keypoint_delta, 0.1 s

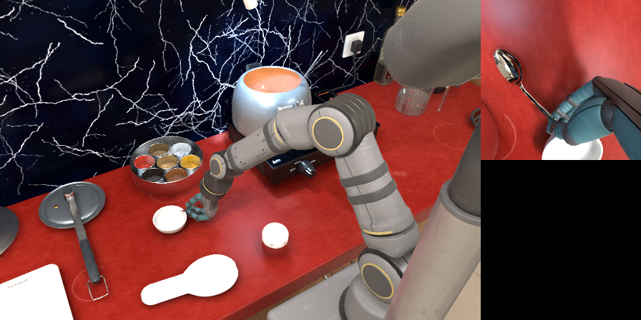R -132 781 729, -78 49 39, 36 86 -37, 0, tips 13 34 104, 17 44 104, 4 44 105. Camera 810, 0 65 76, 100 0 0

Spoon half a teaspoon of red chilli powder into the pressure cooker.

R500500500498496502502504498t502516493i499491496m500493497
